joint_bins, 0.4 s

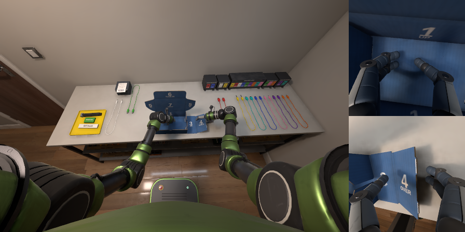R joints 17 18 64 60 -91 64, 596 -225 836, 25 32 -91, 3 -95 -32, 80, tips 0 -49 145, 12 48 147, -12 48 147. L joints -15 9 78 32 -59 88, 598 56 822, 41 9 -91, 4 -100 -8, 30, tips 0 24 145, 12 -23 147, -12 -24 146. Torso joints 704. Base. Head 0 58. Camera 97 -1 1696, 53 0 -85, 0 -100 0

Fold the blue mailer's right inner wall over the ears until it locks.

128 137 96 176 121 118 174 128 126 128 128 130 128 128 130 128 128 128 128 128 128 128 66 128 128 128 128 128 128 128 128 129 128 128 128 128 128 128
